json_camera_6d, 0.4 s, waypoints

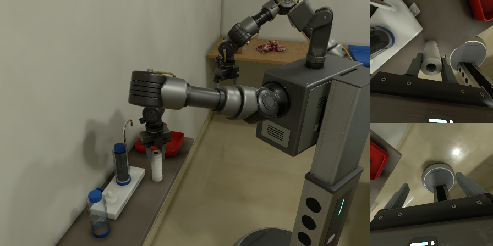R 193 -150 1532, 0 87 49, 79 -30 54, 110. L -113 136 1283, 0 87 49, 91 -20 35, 41. Base. Camera 854, 0 -87 -49
{"right": {"position": [0.193, -0.150, 1.532], "rotation": [-0.619, -0.385, 0.684, 0.785, -0.303, 0.540], "gripper": 0.110}, "left": {"position": [-0.113, 0.136, 1.283], "rotation": [-0.404, -0.452, 0.795, 0.915, -0.198, 0.352], "gripper": 0.041}, "base": [0.000, 0.000, 0.000]}

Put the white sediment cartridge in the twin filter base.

{"right": {"position": [0.193, -0.149, 1.532], "rotation": [-0.619, -0.386, 0.684, 0.785, -0.303, 0.540], "gripper": 0.110}, "left": {"position": [-0.113, 0.106, 1.255], "rotation": [-0.405, -0.447, 0.798, 0.914, -0.195, 0.355], "gripper": 0.037}, "base": [0.000, 0.000, 0.000]}
